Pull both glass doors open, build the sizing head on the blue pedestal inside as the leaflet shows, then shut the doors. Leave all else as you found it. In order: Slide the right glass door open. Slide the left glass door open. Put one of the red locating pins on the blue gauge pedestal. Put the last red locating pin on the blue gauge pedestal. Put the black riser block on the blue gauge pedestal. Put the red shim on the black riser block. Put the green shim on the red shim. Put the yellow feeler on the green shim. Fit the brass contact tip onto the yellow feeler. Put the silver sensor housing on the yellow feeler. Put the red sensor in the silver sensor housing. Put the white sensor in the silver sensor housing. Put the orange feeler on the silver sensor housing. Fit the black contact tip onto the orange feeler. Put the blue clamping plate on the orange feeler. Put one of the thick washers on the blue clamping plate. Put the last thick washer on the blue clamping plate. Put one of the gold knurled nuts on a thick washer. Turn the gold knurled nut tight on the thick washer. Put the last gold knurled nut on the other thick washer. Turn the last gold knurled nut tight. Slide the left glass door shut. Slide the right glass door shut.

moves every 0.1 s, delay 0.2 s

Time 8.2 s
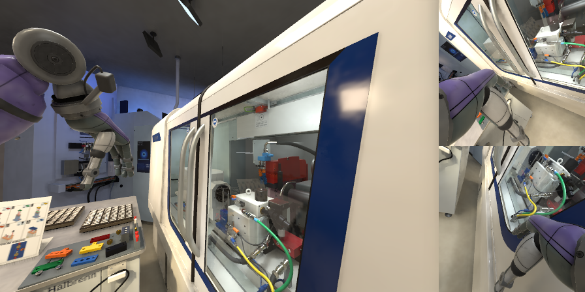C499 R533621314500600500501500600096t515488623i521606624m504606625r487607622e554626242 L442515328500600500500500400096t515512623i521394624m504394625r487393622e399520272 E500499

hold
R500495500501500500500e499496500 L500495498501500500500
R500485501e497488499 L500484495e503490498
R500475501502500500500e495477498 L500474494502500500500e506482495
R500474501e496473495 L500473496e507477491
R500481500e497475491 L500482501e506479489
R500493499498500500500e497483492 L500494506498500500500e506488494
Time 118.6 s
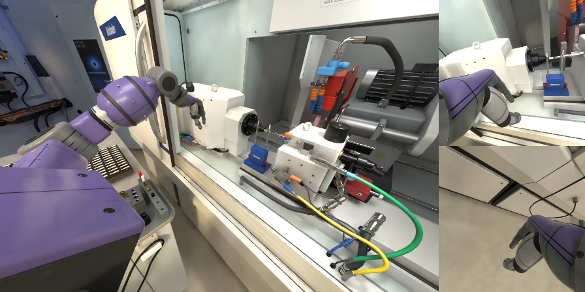C532 R583704180468588464590539516013t514527625i515567625m506543574r490540566e530604158 L482559390527596499472507404013t515473624i515433625m507457574r490460566e414543316 E537531

B437485569
B441486564
B448488557
B457491546
B467493535
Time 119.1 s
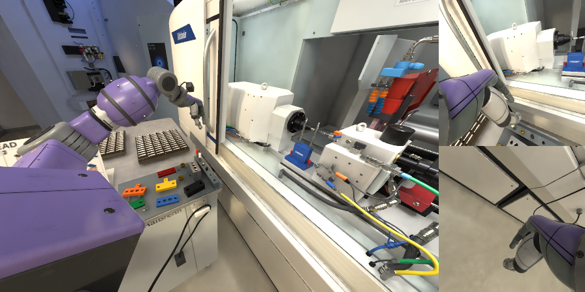C531 R583704181468588464591539516013t514527625i515567625m506543574r490540566e531604159 L482559390527596500472508404013t515473624i515433625m507457574r490460566e415543317 E537531

B480496521
B492498510
hold
hold
hold
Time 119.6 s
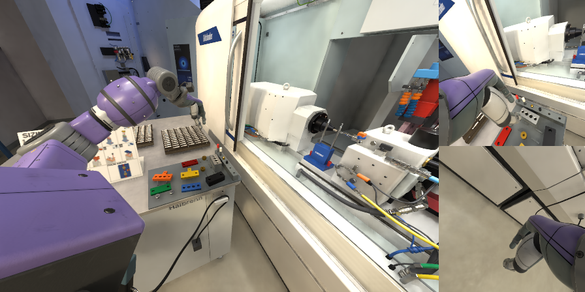C531 R583704181468588464590539516013t514527625i515567625m506543574r490540566e530604159 L482559390527596500472508404013t515473624i515433625m507457574r490460566e414543317 E537531

hold
hold
hold
hold
L503503497503503504500t500503500i500497500
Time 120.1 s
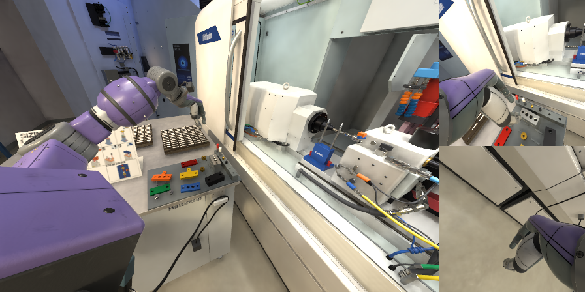C531 R583704181468588464590539516013t514527625i515567625m506543574r490540566e530604158 L482559390527596499472507404013t515473624i515433625m507457574r490460566e414543317 E537531

L506506492506505508500t500509500i500491500
L510510489508508512500t500514500i500486500
L511512488509509513500t500517500i500483500
L512514489510510514500t500518500i500483500
L511516490511510515500t500518500i500483500
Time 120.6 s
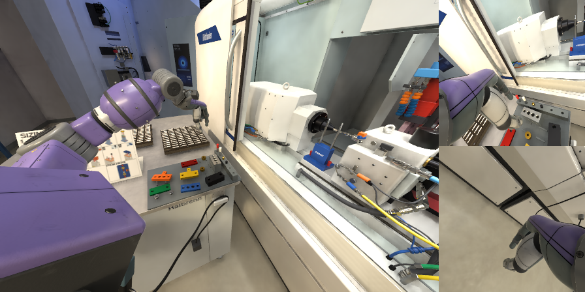C531 R583704181468588464590539516013t514527625i515567625m506543574r490540566e530604158 L485563386513599508461512409033t515486625i515419626m507457574r490460566e414544316 E537531

L512517491510509515500t500517499i500486500
L512518492510509515500t500514498i500487498
L511518494510510514500i500492498
L510520495511510514500
L510522495510510514500
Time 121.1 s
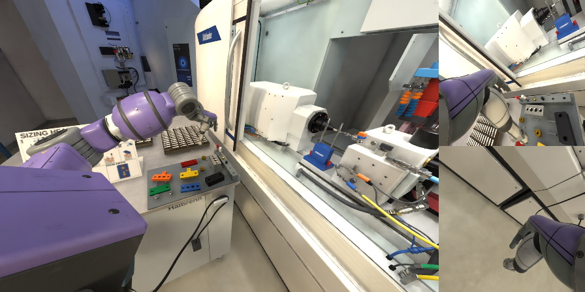C531 R583704181468588464590539516013t514527625i515567625m506543574r490540566e530604158 L490571383489596526442515420068t515510623i515398625m507457574r490460566e416547317 E537531

L510526494510510515500t500501500
L510530492510509514500
L511534490511509514500
L511539489511510515500
L511543487510510515500
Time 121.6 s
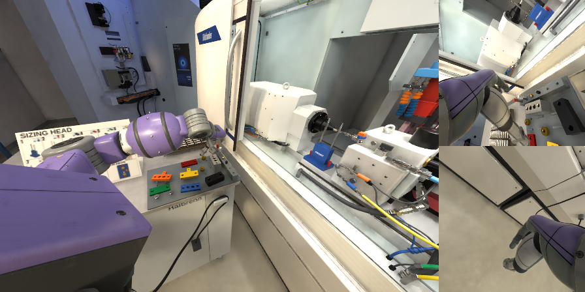C531 R583704181468588464590539516013t514527625i515567625m506543574r490540566e530604158 L494585380472584546426512433071t515512623i515396624m507457574r490460566e419553318 E537531

L510545486509509513500
L510545485509508512500
L508539487508507511500
L505529490506505508500
L502516495503503505500
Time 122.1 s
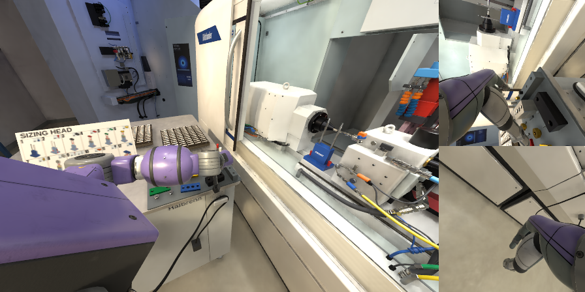C531 R583704181468588464590539516013t514527625i515567625m506543574r490540566e530604158 L499606374463568564415503447071t515512623i515396624m507457574r490460566e423564317 E537531

L501506498
Le500497502
hold
hold
L496510508
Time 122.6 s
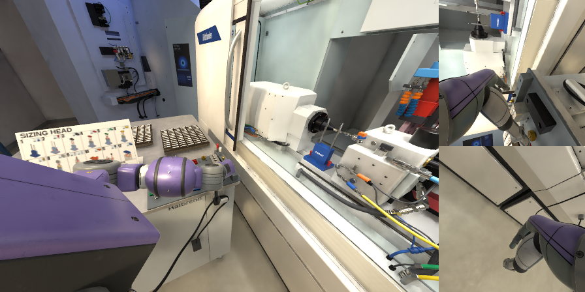C531 R583704181468588464590539516013t514527625i515567625m506543574r490540566e530603158 L500610373462564566414501449071t515512623i515396624m507457574r490460566e424566317 E537531

L492521515
L490526517501500500500
L491525515501500499500
L494522511
L497519506
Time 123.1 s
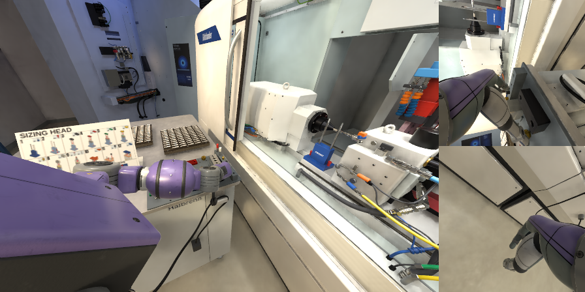C531 R583704181468588464590539516013t514527625i515567625m506543574r490540566e530603158 L496619379462564567414502449071t515512623i515396624m507457574r490460566e424568315 E537531

L499517503
L500515501
L500509500
L500504499
Lt502498501i501498500
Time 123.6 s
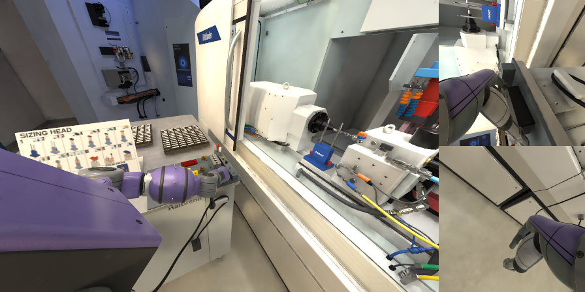C531 R583704181468588464590539516013t514527625i515567625m506543574r490540566e530603158 L495626381462564567414502449073t513514622i514396624m507457574r490460566e425571315 E537531

L500502500
Lt502493503i501506502
Lt502480505i500519505m500500497r500500498
Lt502467505i500532504r500500497
Lt502463505i501535504m500500497
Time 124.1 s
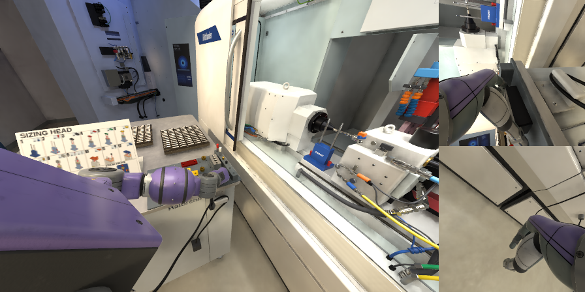C531 R583704181468588464590539516013t514527625i515567625m506543574r490540566e530603158 L495627381462564567414502449071t513513623i515397624m507457574r490460566e425571314 E537531

Lt503463504m500500497r500500497
Lm500500497r500500497
Li502528502m500500497
Lm500500497r500500497
hold
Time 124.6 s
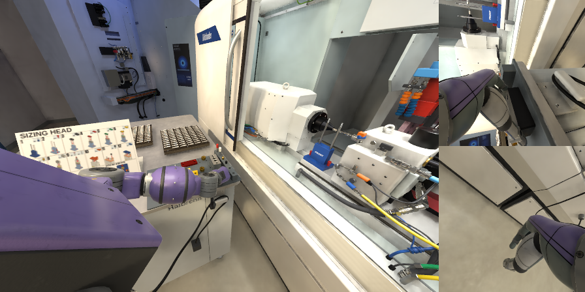C531 R583704181468588464590539516013t514527625i515567625m506543574r490540566e530604158 L496626381463564567414503449065t511510623i514403626m507457568r490460561e425571315 E537531

L497502500t505465504m500500497r500499497
L497492500
L497478500
L499459501t502463503m500499498r500499499
L502449503500501501500t501473500i503519498
L505444507500508501500t502466486i504528485r500499499
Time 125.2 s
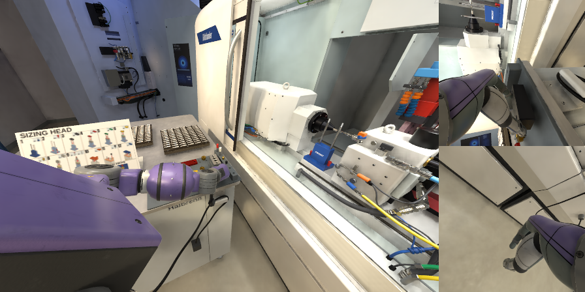C531 R583704181468588464590539516013t514527625i515567625m506543574r490540566e530603158 L495617381463564567414503449022t516482628i516432629m507456564r490459557e423567315 E537531

L506445509499515501500t504455481i506538481m500499499r500499499
L505458509499515500500t503462483i506533481
L503477505500509500500t503472488i505526487
L501495502t500508503i499496502m500502512r500503510
Lt501503502i500501501
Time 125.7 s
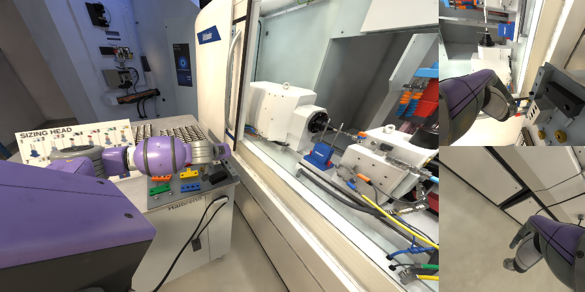C531 R583704181468588464591539516013t514527625i515567625m506543574r490540566e530603158 L498595384474564572406501466000t514457622i517449624m507455563r490457556e418555317 E537531

Lt501499502
L501503498500499500500t500499500i500501500
L503510491500495500500t500515502i499485502
L506519484500491500500t500538501i497461501
L506526478500489500500t501547499i499453500
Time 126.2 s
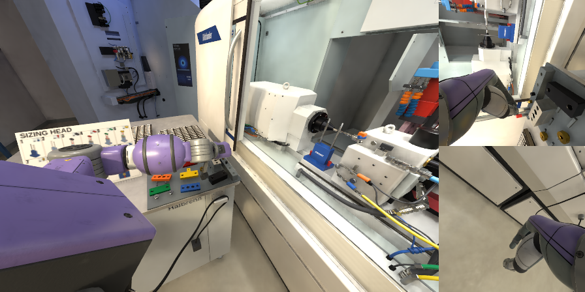C531 R583704181468588464591539516013t514527625i515567625m506543574r490540566e530603158 L499596383473564572407501464000t515463625i516447626m507457575r490460566e419556317 E537531

L504528477500490500500t501537496i500458495
L502525480500492500500t500520496
L501520484500495500500i500489497
hold
L500504497500499500500
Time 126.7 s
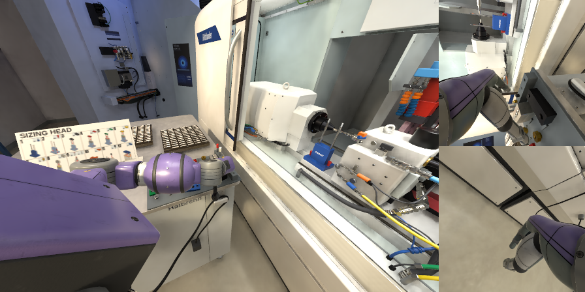C531 R583704181468588464590539516013t514527625i515567625m506543574r490540566e530603158 L500608373463564567413502450069t515512623i515398625m507457575r490460566e424566316 E537531

hold
hold
hold
B500499498
B498497490
B495494477
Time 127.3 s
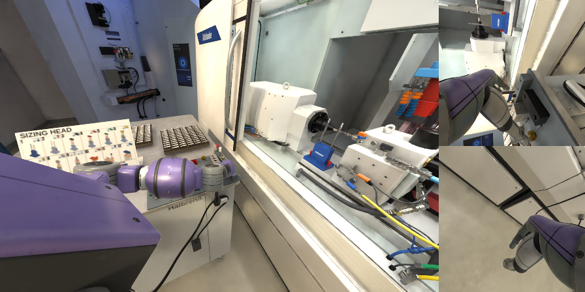C531 R583704181468588464590539516013t514527625i515567625m506543574r490540566e530603158 L500609372462564567414502449071t515512623i515395624m507457575r490460566e424567316 E537531

B492490463
L500499499 B490486451
B488484442
B486481432
B485480427
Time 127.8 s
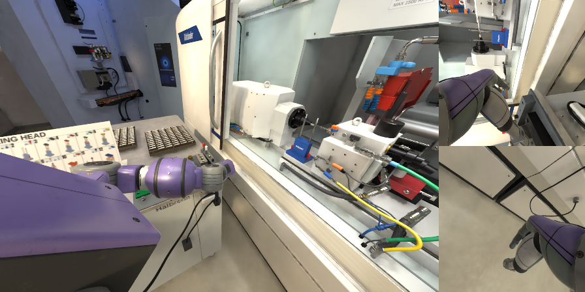C531 R583704181468588464590539516013t514527625i515567625m506543574r490540566e530603158 L500609372462564567414502449071t515512623i515395624m507457575r490460566e424567316 E537531

B484478421
B483478419
B483478419
B483479422
B484480427
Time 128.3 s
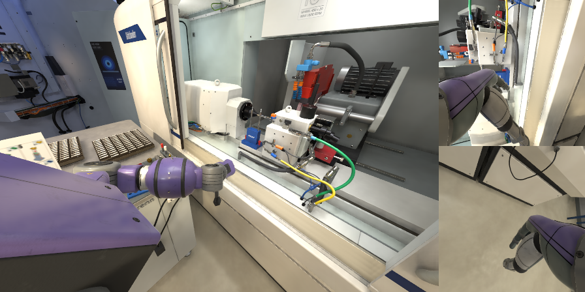C531 R583704181468588464590539516013t514527625i515567625m506543574r490540566e530603158 L500609372462564566414501449071t515512623i515395624m507457575r490460566e424567316 E537531

B486482433
B488485442
B491487453
B493490464
B496494478
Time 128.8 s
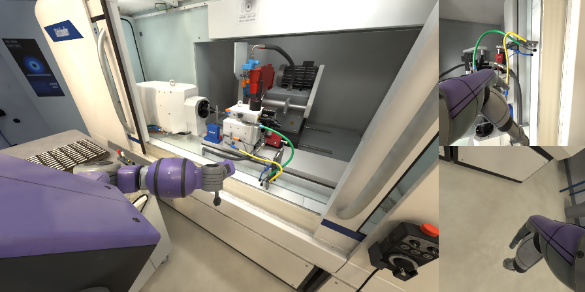C531 R583704181468588465590539516013t514527625i515567625m506543574r490540566e530603158 L500609372462564567414502449071t515512623i515395624m507457575r490460566e424567316 E537531

B498497490
hold
hold
hold
hold
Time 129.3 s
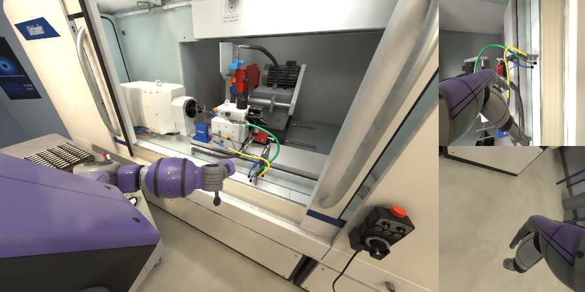C531 R583704181468588464590539516013t514527625i515567625m506543574r490540566e530603158 L500609372462564567414502449071t515512623i515395624m507457575r490460566e424567316 E537531

hold
L501498502501499499500
L502492506502498497500
L504484512504496495500
L505475518506493492500e507506501
L504467523508489488500e510510500
L501459528510486484500e511512500
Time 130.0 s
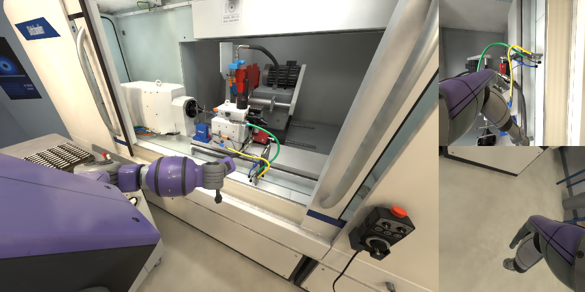C531 R583704181468588464590539516013t514527625i515567625m506543574r490540566e530603158 L501605376462563568416508446071t515512623i515395624m507457575r490460566e426568317 E537531

L496453531512484482500e513512501
L489449532513481480500e515513501
L479445533513477477500e517514500
L468446532512474474500e519516499
L457452529512472472500e520517497
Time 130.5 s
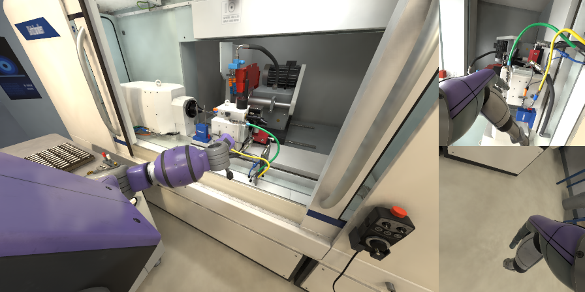C531 R583704181468588464590539516013t514527625i515567625m506543574r490540566e530603158 L499582391463562569442542430071t515512623i515395624m507457575r490460566e433574317 E537531

L444460525511469471500e521518496
L434471519509466470500e521517495
L425480511510463469500e524517495
L420481500514457465500e531516496
L417485490520452460500e536513498
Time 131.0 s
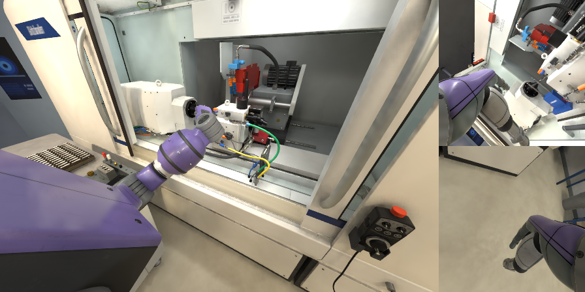C531 R583704181468588464590539516013t514527625i515567625m506543574r490540566e530603158 L472561403462571560513568428071t515512623i515395624m507457575r490460566e443583315 E537531

L420493484526451459500e538510499
L425507479527451462500e536507499
L433520473525452468500e535505498
L444530467521454474500e533503498
L456536465517457480500e530502497
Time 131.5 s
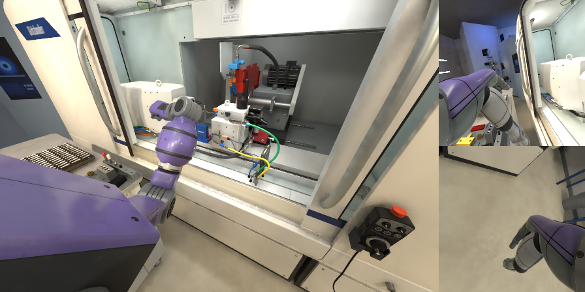C531 R583704181468588464590539516013t514527625i515567625m506543574r490540566e530603158 L432559396466574558590543498071t515512623i515395624m507457575r490460566e461588314 E537531

L467537466514461485500e527500497
L476534470511467490500e523499497
L484531473508471494500e520498498
L490527476505476496500e516499498
L494520481504482498500e512498498
